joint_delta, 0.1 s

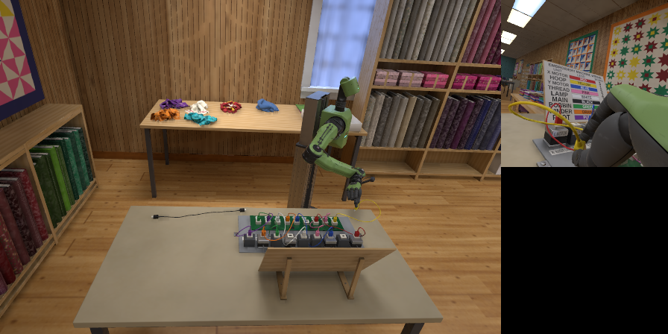R joints -27 85 122 -108 142, 381 -586 937, 38 -63 -67, -22 -77 60, 3, tips 15 33 124, 16 57 125, 6 45 63, -10 42 56. Torso joints 602. Base. Camera 548 -1963 1801, -44 76 -47, 85 53 6

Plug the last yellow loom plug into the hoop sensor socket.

R489524461514458497t501514496i502488495m500499501r500500501 B500500500
